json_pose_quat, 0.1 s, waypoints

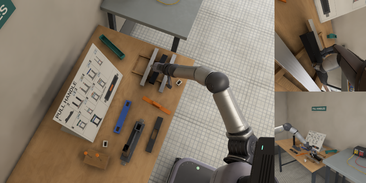R 545 -480 36, 1 -37 -93, 100 2 0, 26, tips 16 22 104, 18 61 107, 4 61 106, -9 34 55. Base. Camera 411 181 1349, 14 -35 -93, -92 -39 1
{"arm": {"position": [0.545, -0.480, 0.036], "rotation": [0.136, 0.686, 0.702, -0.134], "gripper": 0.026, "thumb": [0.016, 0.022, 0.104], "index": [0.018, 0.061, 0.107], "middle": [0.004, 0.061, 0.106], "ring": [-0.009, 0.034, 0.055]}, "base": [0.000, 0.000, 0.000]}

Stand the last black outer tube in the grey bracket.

{"arm": {"position": [0.546, -0.476, 0.063], "rotation": [0.135, 0.685, 0.704, -0.132], "gripper": 0.011, "thumb": [0.017, 0.047, 0.095], "index": [0.017, 0.047, 0.104], "middle": [0.004, 0.052, 0.104]}, "base": [-0.001, 0.000, 0.000]}
